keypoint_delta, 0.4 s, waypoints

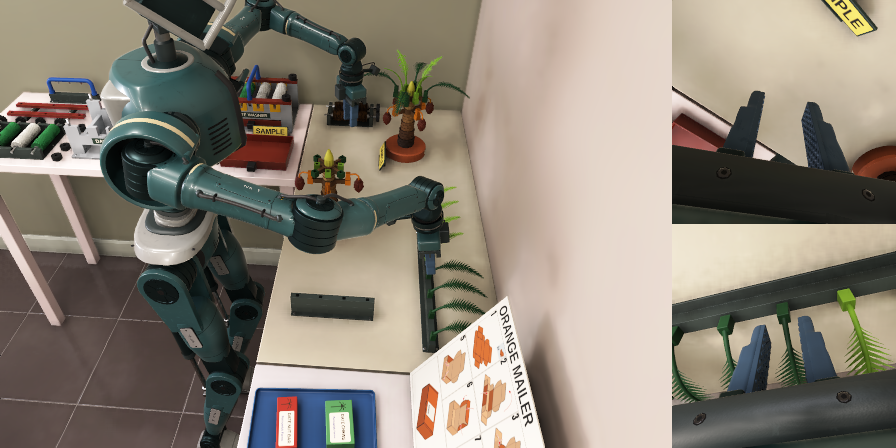R 222 887 864, 16 99 -2, 8 1 100, 26. L 45 812 1392, 0 100 1, 39 1 -92, 35. Base. Camera 1823, 0 66 75, 100 0 0

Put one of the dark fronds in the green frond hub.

R499532501501499500501499500 L500500500 B500500500
